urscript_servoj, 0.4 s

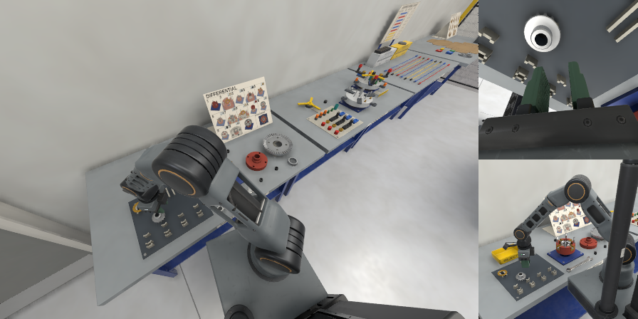R joints -46 33 104 0 43 -16, 380 330 939, 1 0 -100, 89 -46 0, 28. Torso joints 541. Base. Camera 10 138 1564, 58 -25 -77, -39 -92 0
servoj([-0.8008, 0.5781, 1.8086, -0.0022, 0.7473, -0.2877])
rq_move(180)
set_torso([0.541])
set_base([0.000, 0.000, 0.0000])

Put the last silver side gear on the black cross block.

servoj([-0.8538, 0.6374, 1.7406, -0.0038, 0.7563, -0.1806])
set_base([0.000, 0.000, -0.0001])
